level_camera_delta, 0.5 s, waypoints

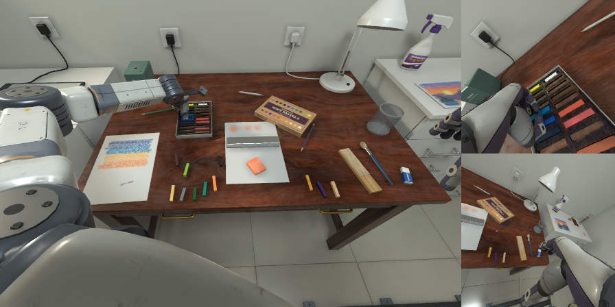R 337 245 196, 0 100 0, 47 0 88, 96, tips 15 -12 123, 21 106 124, 4 106 125, -13 107 122, -28 104 102. L -185 556 654, 1 100 0, 10 0 -99, 0, tips 17 -35 106, 19 -55 108, 7 -44 67, -10 -41 59, -22 -41 53. Base. Camera 1325, 0 78 63, 100 0 0

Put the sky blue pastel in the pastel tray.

R500500500 L501507500500501500500t501497498i501503498m500500500r500500500l501501501 B500500500
